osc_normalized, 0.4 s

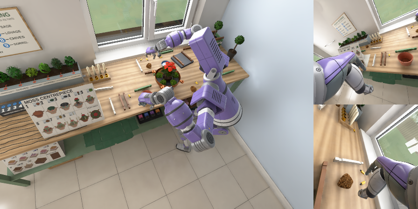R 633 -268 903, 1 -26 -97, 100 7 0, 33, tips 15 13 125, 15 80 126, 6 43 74, -10 40 66. L 421 371 1133, 0 1 -100, -99 15 0, 33, tips 15 -14 124, 15 -80 125, 7 -44 74, -10 -40 66. Base. Camera 255 850 1947, 11 -53 -84, -93 -35 9

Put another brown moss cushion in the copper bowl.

[0.000, 0.016, -0.044, 0.001, -0.004, 0.004, 0.31, 0.000, 0.000, 0.000, 0.000, 0.000, 0.000, 0.000, 0.000, 0.000, 0.000, 0.000, 0.000, 0.000, 0.000, 0.000, 0.000, 0.000, 0.000, 0.31, 0.000, 0.000, 0.000, 0.000, 0.000, 0.000, 0.000, 0.000, 0.000, 0.000, 0.000, 0.000, 0.000, 0.000, 0.000]
